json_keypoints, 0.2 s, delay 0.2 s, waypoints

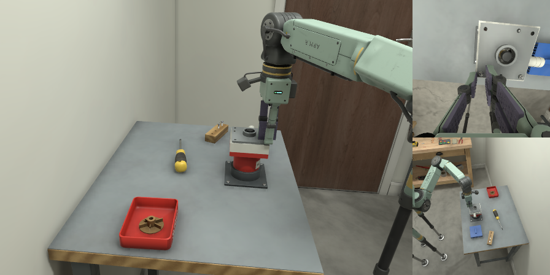R 591 -82 139, 0 0 -100, -8 -100 0, 15. Base. Camera 820 630 473, -10 -90 -43, -100 9 4
{"arm": {"points": [591.1, -82.2, 259.1, 592.7, -64.4, 139.2, 589.8, -98.9, 139.0]}, "base": [0.0, 0.0, 0.000]}

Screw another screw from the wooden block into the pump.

{"arm": {"points": [593.7, -88.0, 260.9, 579.8, -76.5, 141.0, 607.0, -98.0, 140.8]}, "base": [0.5, -0.2, 0.000]}
